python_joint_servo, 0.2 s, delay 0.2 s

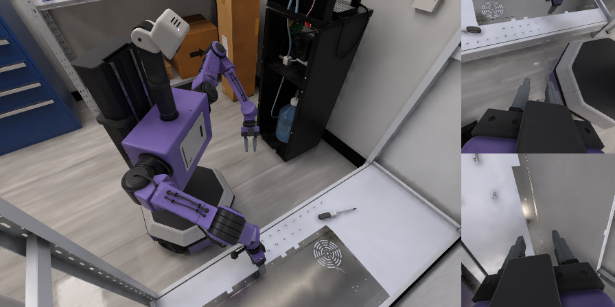R joints 93 10 20 93 -111 -46 74, 472 -230 218, 31 -27 -91, 68 -60 42, 56. L joints 43 111 95 139 -53 -30 -66, 293 268 422, 23 -60 -76, -93 -36 0, 33. Torso joints 320. Base. Camera 461 -510 1312, -22 61 -76, 95 31 -3
right.servo_j([1.619, 0.167, 0.351, 1.617, -1.943, -0.796, 1.292])
right.gripper.move(0.056)
left.servo_j([0.746, 1.935, 1.659, 2.432, -0.934, -0.527, -1.147])
left.gripper.move(0.033)
torso.move(0.320)
base.move(0.000, 0.000, 0.000)

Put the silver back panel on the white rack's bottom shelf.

right.servo_j([1.900, 0.196, 0.379, 1.916, -1.824, -0.876, 1.304])
left.servo_j([0.745, 1.933, 1.658, 2.431, -0.936, -0.525, -1.147])
torso.move(0.321)
